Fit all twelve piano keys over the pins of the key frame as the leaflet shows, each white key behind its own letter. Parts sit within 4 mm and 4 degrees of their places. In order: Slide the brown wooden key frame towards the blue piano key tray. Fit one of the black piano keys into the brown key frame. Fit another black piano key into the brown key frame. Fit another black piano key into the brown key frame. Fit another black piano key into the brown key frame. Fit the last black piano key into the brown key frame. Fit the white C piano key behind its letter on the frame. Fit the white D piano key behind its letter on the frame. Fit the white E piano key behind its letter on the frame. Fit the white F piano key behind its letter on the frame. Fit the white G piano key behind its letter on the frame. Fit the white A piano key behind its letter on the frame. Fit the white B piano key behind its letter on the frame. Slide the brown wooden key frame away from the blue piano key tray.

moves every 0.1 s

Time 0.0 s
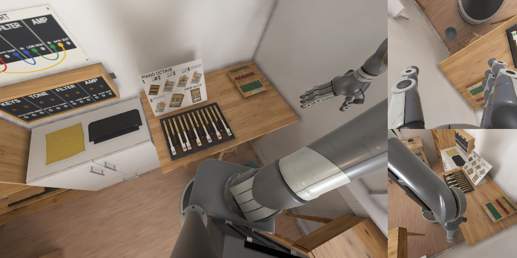C564 R661643353500600500403500526152t500408676i530590678m500590678r470590678e600539283

Rt500501500i500499500m500499500r500499500
R499501502t500509500i500491500m500491500r500491500
R497503504500501500500t500512500i500488500m500488500r500488500
R492511513500505501500t500511499i500489499m500489499r500489499
R485521524500509501500t500503500i500502500m500502500r500502500
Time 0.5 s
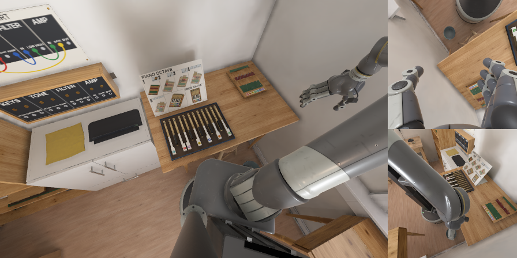C564 R659646357499600500405499531134t500420676i530577678m500577678r470577678e601540285

R478531538501513501500t500504502i500499501m500499501r500499501
R472538548501516501500t500499500i500497500m500497500r500497500
R468543553501518502500t500502499i500496499m500496499r500496499
R467545555502519502500t500503498i500498499m500498499r500498499
R467545556502519501500t500506500i500499500m500499500r500499500
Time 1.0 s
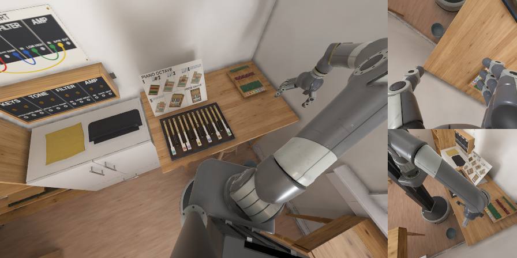C564 R643669384496600502420496560131t500422676i530576678m500576678r470576678e602553304

R466545556502519501500t500514502i500494501m500494501r500494501
R466546556503519501500t500500501i500498500m500498500r500498500
R467546555503519501500t500504501i500496501m500496501r500496501
R467545555503518501500t500494498i500503499m500503499r500503499
R467544555503518501500
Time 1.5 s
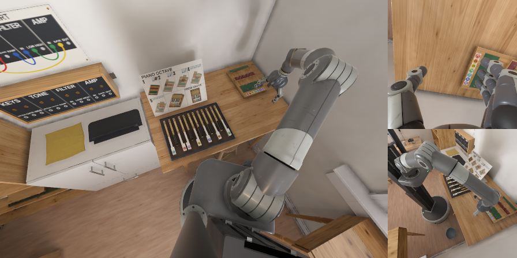C564 R625694414494600506447492584124t500426677i530573678m500573678r470573678e597576327

R470539549504517500500
R476533539503514500500i500501500m500501500r500501500
R484522527503509500500
R492512515502505500500t500499500
R498504507
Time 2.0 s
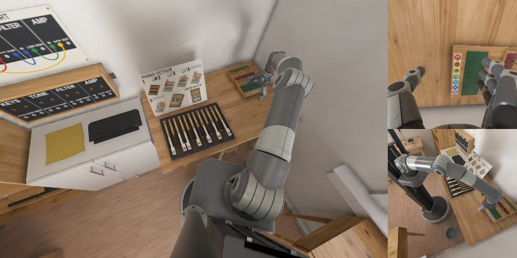C564 R615707430495599509464490593129t500423676i530575678m500575678r470575678e588597339

hold
hold
R500499500501500500500
hold
hold
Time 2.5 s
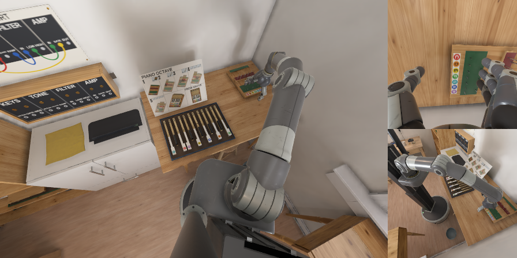C564 R615707431496599510464489593130t500422676i530575678m500575678r470575678e589596339

hold
R501502500
R501506501500500499500
R501512501
R500517501
R500520500
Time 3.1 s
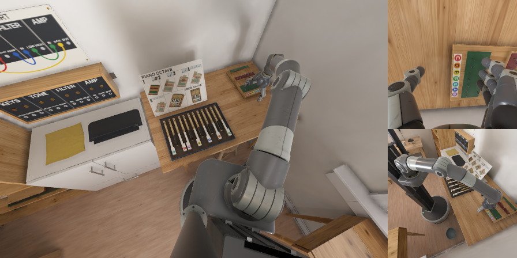C564 R616712431496599510464489593130t500422676i530575678m500575678r470575678e588601340

R500518500
R500513500
R500508500500500500500
R500506499
R501504499
